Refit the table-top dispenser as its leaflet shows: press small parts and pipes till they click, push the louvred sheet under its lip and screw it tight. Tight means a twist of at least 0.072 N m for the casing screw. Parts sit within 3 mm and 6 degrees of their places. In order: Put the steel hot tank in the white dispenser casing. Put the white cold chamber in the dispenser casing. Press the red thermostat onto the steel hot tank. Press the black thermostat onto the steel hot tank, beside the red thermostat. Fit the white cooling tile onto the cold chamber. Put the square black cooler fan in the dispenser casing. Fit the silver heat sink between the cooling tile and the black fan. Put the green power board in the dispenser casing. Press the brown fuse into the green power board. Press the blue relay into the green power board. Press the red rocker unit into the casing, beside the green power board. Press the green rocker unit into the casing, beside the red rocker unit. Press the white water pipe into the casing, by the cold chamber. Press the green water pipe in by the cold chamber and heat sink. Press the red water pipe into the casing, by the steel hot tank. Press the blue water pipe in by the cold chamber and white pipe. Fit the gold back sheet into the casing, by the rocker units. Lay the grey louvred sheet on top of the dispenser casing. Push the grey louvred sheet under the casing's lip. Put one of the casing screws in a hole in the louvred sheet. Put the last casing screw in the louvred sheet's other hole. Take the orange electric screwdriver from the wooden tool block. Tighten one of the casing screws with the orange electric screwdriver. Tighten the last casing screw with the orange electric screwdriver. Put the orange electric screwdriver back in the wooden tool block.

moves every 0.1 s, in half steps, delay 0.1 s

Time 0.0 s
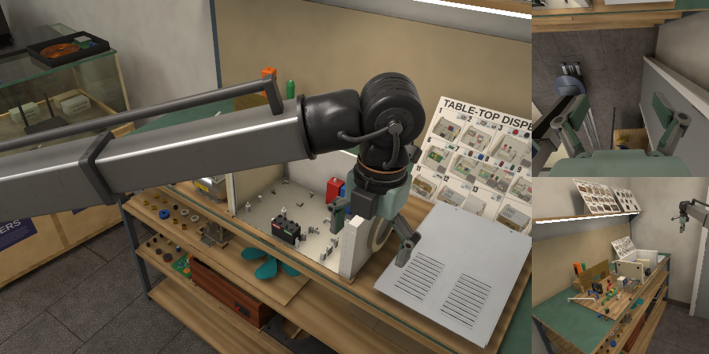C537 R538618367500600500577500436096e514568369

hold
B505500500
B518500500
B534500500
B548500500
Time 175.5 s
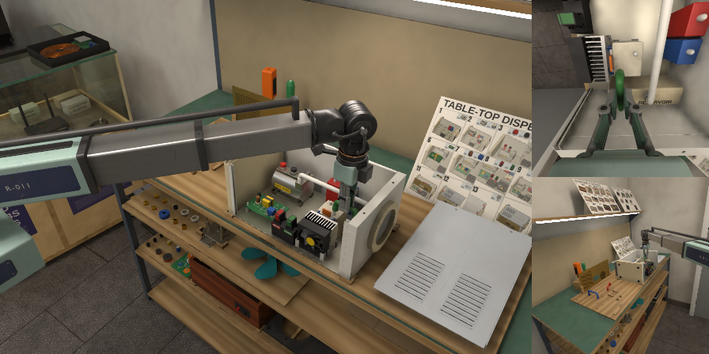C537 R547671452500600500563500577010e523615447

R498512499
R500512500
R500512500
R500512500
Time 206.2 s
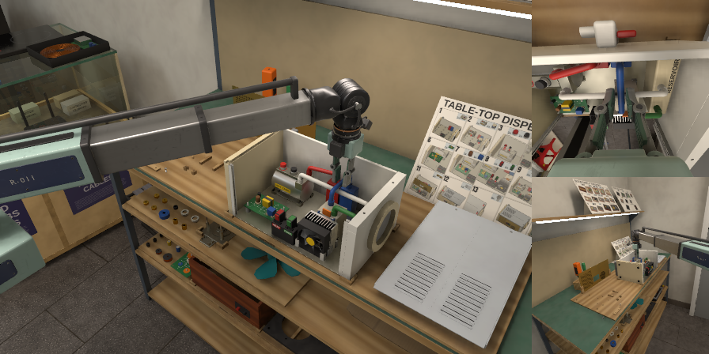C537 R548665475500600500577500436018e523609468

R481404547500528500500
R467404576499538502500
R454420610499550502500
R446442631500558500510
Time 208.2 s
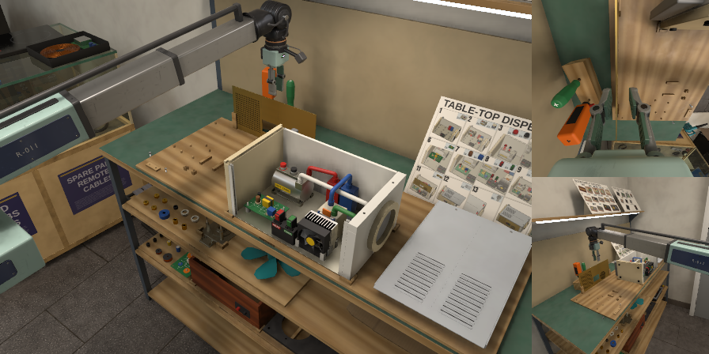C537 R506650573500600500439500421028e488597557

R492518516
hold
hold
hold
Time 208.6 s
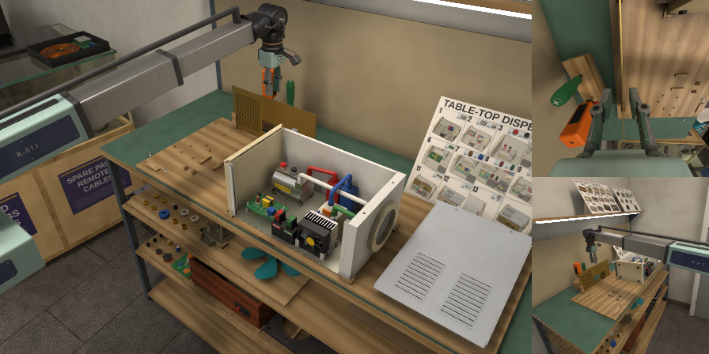C537 R505652576500600500436500423028e487599559

R503518499
R504536498500502500500
R504554498
R501558498
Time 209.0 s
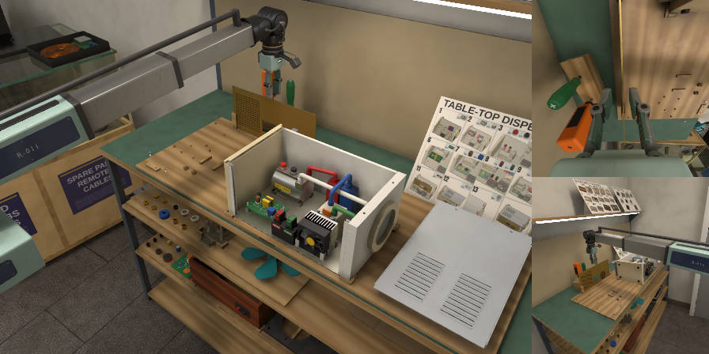C537 R505657575500600500436500423028e487603558

R500552500500502500500
R500542500
R500526500
hold
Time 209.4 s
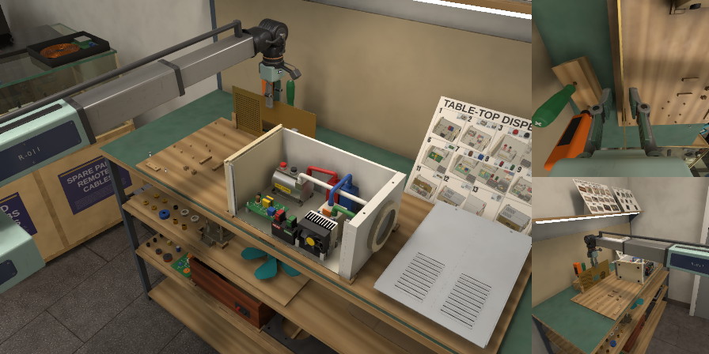C537 R505664575500600500435500424028e487608558

hold
hold
R500500500500500500472
hold
hold
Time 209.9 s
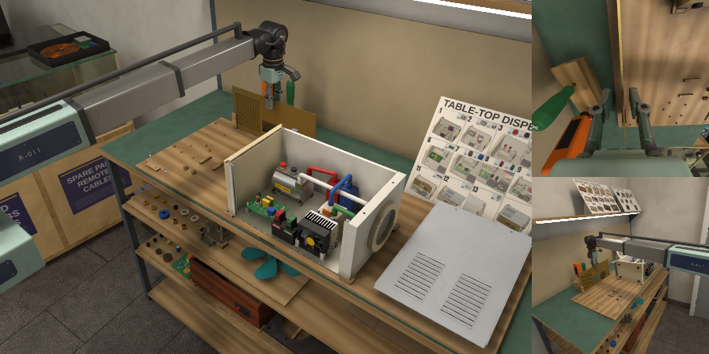C537 R505665575500600500435500424027e487610558

hold
hold
hold
R502496504
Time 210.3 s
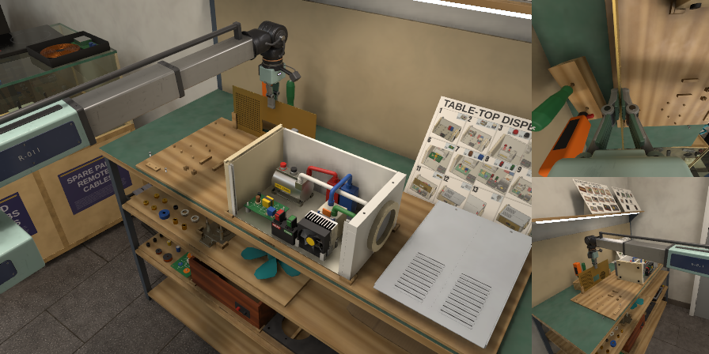C537 R505665575499600500436499423002e487610558

R502480504
R502460504
R502434504
R502414504
R501408503
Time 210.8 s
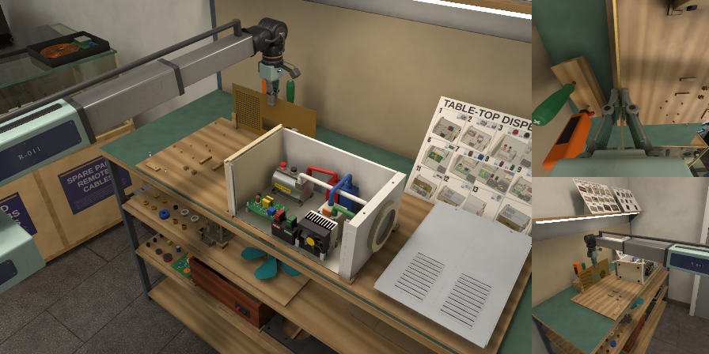C537 R505659575500600499436499423002e487603558

R492406498
R463416484
R430430469
R398434452
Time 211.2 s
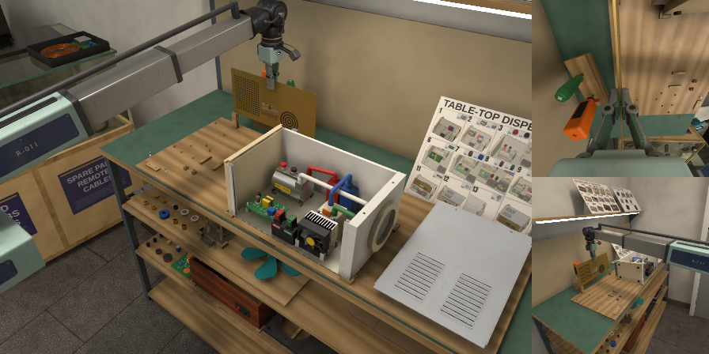C537 R502645574500600500435500424002e483591556

R387428443
R400404441
R421380445
R448362440501498503500
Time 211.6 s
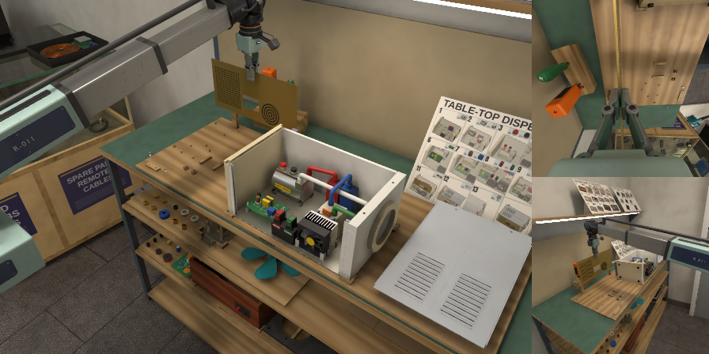C537 R487635567500600500435500424002e470584549

R469362427
R495388401
R515420376502500501500
R533456354
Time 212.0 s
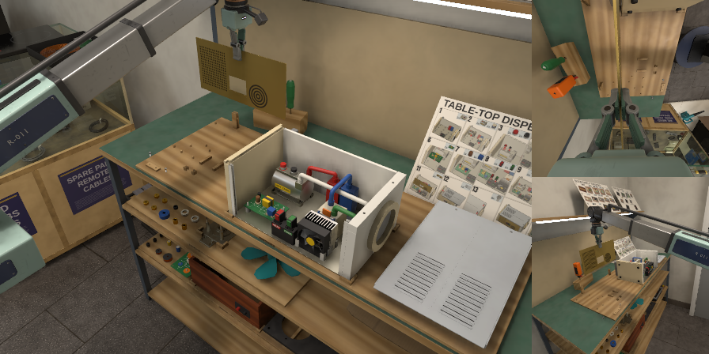C537 R481612553499600501436500423002e465562534

R541480345
R546494341
R548498342499500502500
R548498342
